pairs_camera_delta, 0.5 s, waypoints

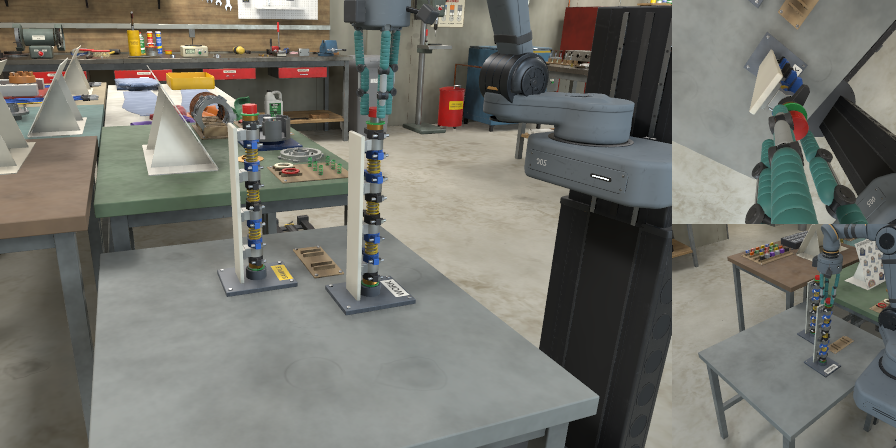R 75 -208 1016, -1 94 35, -18 -34 92, 33. Base. Camera 529, 1 -94 -34

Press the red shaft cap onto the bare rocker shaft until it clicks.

position x=+0 y=+13 z=+5 rotation rx=+0.0 ry=+0.1 rz=-0.1 grip=-10 | base forward=+0 left=+0 turn_left=+0.0
